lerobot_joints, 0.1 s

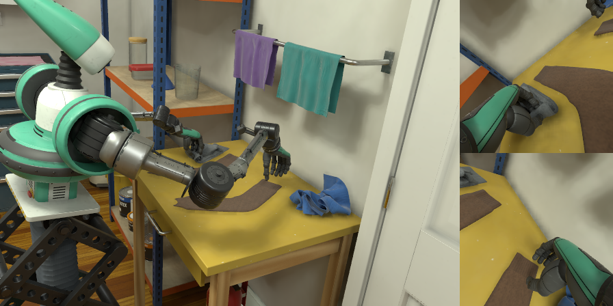R joints 67 38 -50 78 57 -66 8, 657 -199 913, 0 0 -100, 93 36 0, 36, tips 15 21 124, 21 72 125, 4 72 125, -12 73 122, -28 75 110. L joints 51 46 -55 114 24 -71 54, 552 132 879, 18 -1 -98, -98 8 -18, 4, tips 16 -41 122, 21 -60 124, 4 -61 125, -13 -57 122, -28 -59 110. Torso joints 237. Base. Camera -272 -1127 1515, 58 72 -38, 80 -60 7
{"right_j1.pos": 67.1, "right_j2.pos": 37.7, "right_j3.pos": -49.8, "right_j4.pos": 78.0, "right_j5.pos": 57.2, "right_j6.pos": -66.4, "right_j7.pos": 7.9, "right_grip.pos": 37, "right_thumb_x.pos": 15.0, "right_thumb_y.pos": 21.3, "right_thumb_z.pos": 124.3, "right_index_x.pos": 21.2, "right_index_y.pos": 72.2, "right_index_z.pos": 125.4, "right_middle_x.pos": 4.3, "right_middle_y.pos": 71.8, "right_middle_z.pos": 125.0, "right_ring_x.pos": -12.4, "right_ring_y.pos": 73.1, "right_ring_z.pos": 122.0, "right_little_x.pos": -27.8, "right_little_y.pos": 75.3, "right_little_z.pos": 109.5, "left_j1.pos": 51.4, "left_j2.pos": 45.7, "left_j3.pos": -55.1, "left_j4.pos": 114.3, "left_j5.pos": 24.0, "left_j6.pos": -70.9, "left_j7.pos": 54.2, "left_grip.pos": 4, "left_thumb_x.pos": 16.4, "left_thumb_y.pos": -41.3, "left_thumb_z.pos": 121.9, "left_index_x.pos": 21.0, "left_index_y.pos": -59.7, "left_index_z.pos": 124.4, "left_middle_x.pos": 4.4, "left_middle_y.pos": -60.6, "left_middle_z.pos": 124.8, "left_ring_x.pos": -12.6, "left_ring_y.pos": -57.4, "left_ring_z.pos": 121.9, "left_little_x.pos": -27.6, "left_little_y.pos": -58.9, "left_little_z.pos": 109.6, "t1.pos": 236.9, "forward.pos": 0.0, "left.pos": 0.0, "turn_left.pos": 0.0}

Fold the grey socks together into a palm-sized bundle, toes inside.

{"right_j1.pos": 67.1, "right_j2.pos": 37.7, "right_j3.pos": -49.8, "right_j4.pos": 77.9, "right_j5.pos": 57.2, "right_j6.pos": -66.4, "right_j7.pos": 7.8, "right_grip.pos": 37, "right_thumb_x.pos": 15.2, "right_thumb_y.pos": 21.7, "right_thumb_z.pos": 124.3, "right_index_x.pos": 21.2, "right_index_y.pos": 72.3, "right_index_z.pos": 125.4, "right_middle_x.pos": 4.3, "right_middle_y.pos": 71.9, "right_middle_z.pos": 125.1, "right_ring_x.pos": -12.5, "right_ring_y.pos": 72.9, "right_ring_z.pos": 122.0, "right_little_x.pos": -27.8, "right_little_y.pos": 75.1, "right_little_z.pos": 109.5, "left_j1.pos": 51.5, "left_j2.pos": 45.7, "left_j3.pos": -55.0, "left_j4.pos": 114.3, "left_j5.pos": 24.2, "left_j6.pos": -71.1, "left_j7.pos": 54.1, "left_grip.pos": 0, "left_thumb_x.pos": 16.4, "left_thumb_y.pos": -50.3, "left_thumb_z.pos": 118.9, "left_index_x.pos": 20.9, "left_index_y.pos": -52.7, "left_index_z.pos": 122.3, "left_middle_x.pos": 4.6, "left_middle_y.pos": -57.6, "left_middle_z.pos": 123.6, "left_ring_x.pos": -12.5, "left_ring_y.pos": -56.5, "left_ring_z.pos": 121.7, "left_little_x.pos": -27.9, "left_little_y.pos": -58.2, "left_little_z.pos": 109.6, "t1.pos": 236.8, "forward.pos": 0.0, "left.pos": 0.0, "turn_left.pos": 0.0}
